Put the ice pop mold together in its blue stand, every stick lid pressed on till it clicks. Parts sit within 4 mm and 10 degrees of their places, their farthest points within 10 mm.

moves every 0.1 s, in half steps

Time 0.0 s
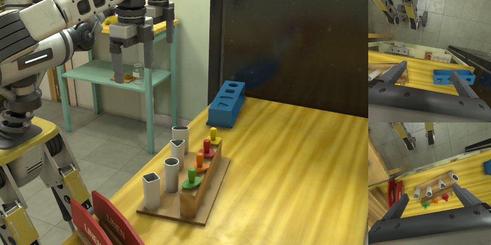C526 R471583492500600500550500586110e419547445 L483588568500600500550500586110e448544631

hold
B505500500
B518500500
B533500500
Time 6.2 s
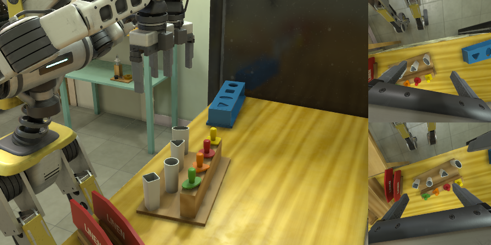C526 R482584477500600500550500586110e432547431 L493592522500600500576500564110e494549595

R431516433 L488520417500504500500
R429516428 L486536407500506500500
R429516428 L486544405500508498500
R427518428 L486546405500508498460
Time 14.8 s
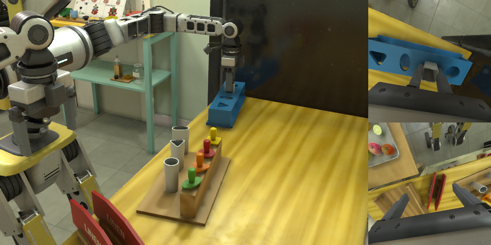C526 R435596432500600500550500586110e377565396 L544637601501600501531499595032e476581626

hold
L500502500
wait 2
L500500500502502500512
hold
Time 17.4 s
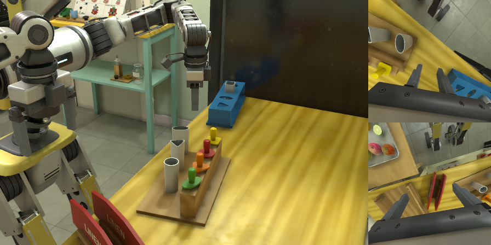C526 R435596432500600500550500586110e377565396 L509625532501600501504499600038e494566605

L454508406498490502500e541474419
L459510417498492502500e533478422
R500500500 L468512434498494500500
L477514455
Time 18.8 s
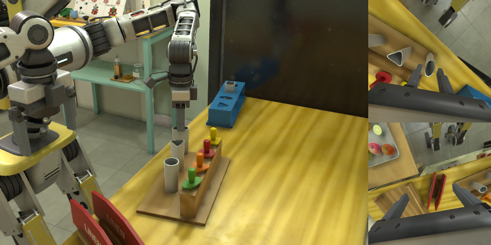C526 R435595432500600500550500586110e377565396 L499631514500600500499500600038e503562585

L500530500
L500526500
L500518500
L498510500
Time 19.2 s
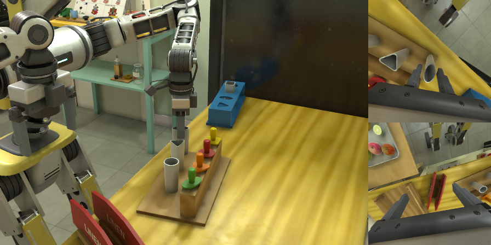C526 R435595432500600500550500586110e377565396 L499637514500600500499500600038e504565584

hold
hold
L502500500500502500480
hold
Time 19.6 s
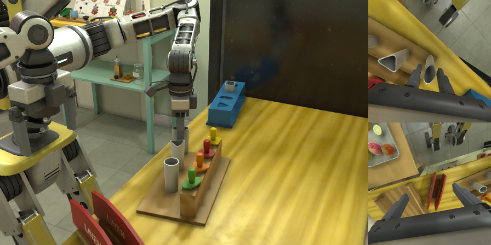C526 R435595432500600500550500586110e377565396 L499637514500600500500500600033e504565584

L500500500500500500500
hold
hold
hold
L500478500500500500490
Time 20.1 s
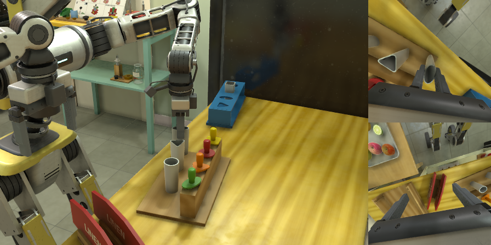C526 R435595432500600500550500586110e377565396 L499637514500600500500500600025e504565584

L500454500
L500428500e489468508
L503414506e484462515
L517422534500502500500
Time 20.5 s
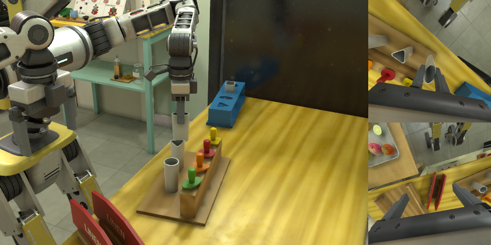C526 R435596432500600500550500586110e377565396 L499623515500600500500500600025e502559586

L534444564500506500500
L547470586500508500500
L553488595502512500500
L553498597502512500500
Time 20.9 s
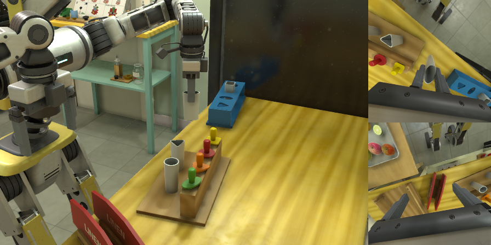C526 R435595432500600500550500586110e377565396 L508615531500600499506501600025e495563602

L553502597502514500500
L553504597502514500500e460530558
L553504597502514500500e461526550
L553502597500514500500
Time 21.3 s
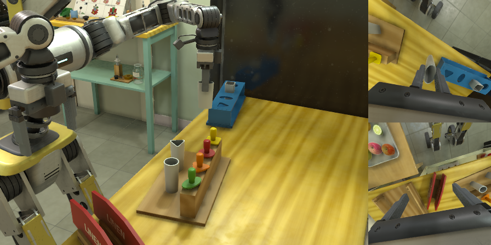C526 R435595432500600500550500586110e377565396 L520616552500600500516500599025e487570615

L553502597500514500500
L553504597502514498500
L553504595502514498500
L547504588502512500500
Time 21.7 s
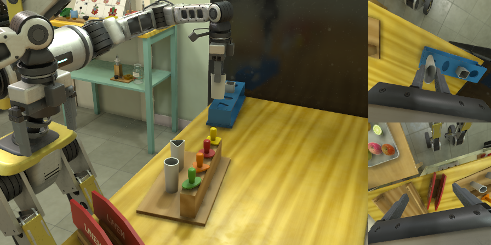C526 R435595432500600500550500586110e377565396 L531616572500600499526501597025e481575622

L541508575502508500500
L530512554502506500500
L519514536
L511512519
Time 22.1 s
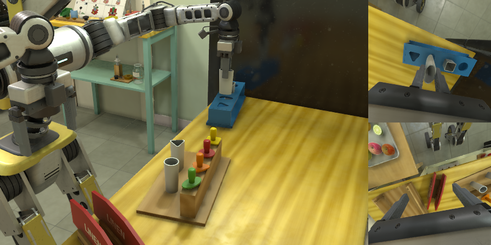C526 R435595432500600500550500586110e377565396 L538619585500600500530500595025e479577623

L505508507
hold
hold
hold
hold
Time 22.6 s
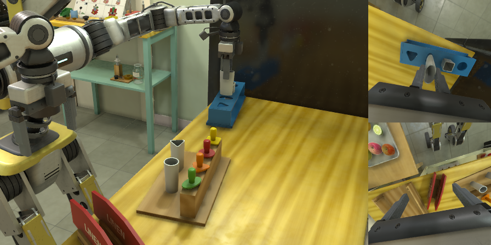C526 R435595432500600500550500586110e377565396 L539620586500600500530500595025e479577624

L500508498
L500518498500502498500
L500528498
L500536498
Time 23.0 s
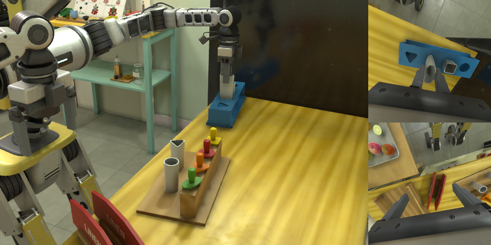C526 R435595432500600500550500586110e377565396 L539624585501600500531500595025e478578624

L500544500
L500548500
L500544500
L500536500
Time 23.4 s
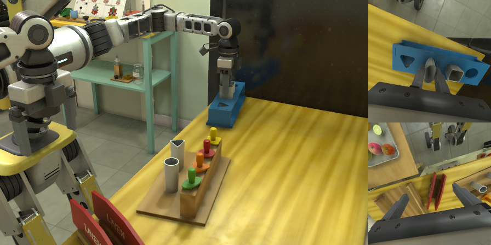C526 R435595432500600500550500586110e377565396 L539634585501600500531500595025e478579624

L500526500
L500516500
L500508500
L500502500
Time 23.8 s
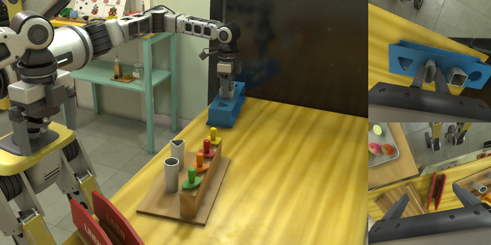C526 R435595432500600500550500586110e377565396 L539637585501600500531500595025e478579624

hold
hold
L500500500500500500512
hold
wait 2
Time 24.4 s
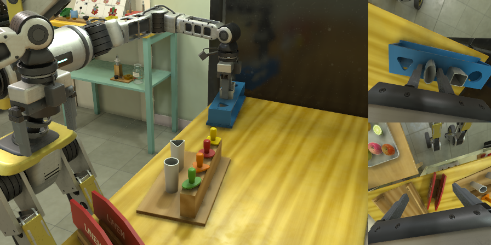C526 R435595432500600500550500586110e377565396 L539637585501600500531500595037e478579624

L500488500
L500468498
L497446492
L493428483
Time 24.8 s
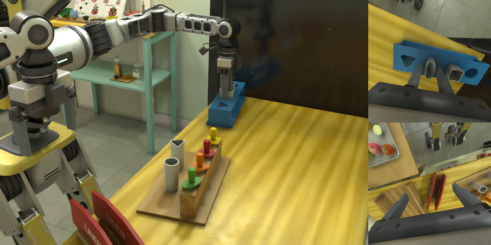C526 R435595432500600500550500586110e377565396 L539630585501600500531500595037e478579624

L482434460500498500500
L470458432500494500500
L463484413500492500500e519480481
L460498407500490500500e525474476
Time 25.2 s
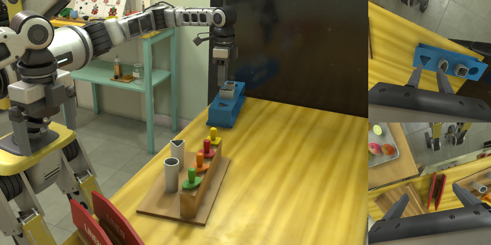C526 R435595432500600500550500586110e377565396 L533621572501600500528499596037e481576622

L460502407498490500511
L458504407498490502500
L460506407500490502500
L460506405500488500500
